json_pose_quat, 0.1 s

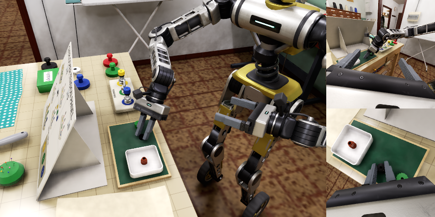R 596 -81 27, 55 15 -82, 25 -97 0, 22. L 433 121 181, 27 -96 -7, -96 -25 -14, 110. Base. Camera 973 441 656, -52 -58 -63, -75 66 2
{"right": {"position": [0.596, -0.081, 0.027], "rotation": [0.039, -0.946, -0.121, -0.298], "gripper": 0.022}, "left": {"position": [0.433, 0.121, 0.181], "rotation": [0.373, 0.551, -0.483, 0.569], "gripper": 0.110}, "base": [0.000, 0.000, 0.000]}

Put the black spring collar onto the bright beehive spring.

{"right": {"position": [0.597, -0.081, 0.039], "gripper": 0.014}}
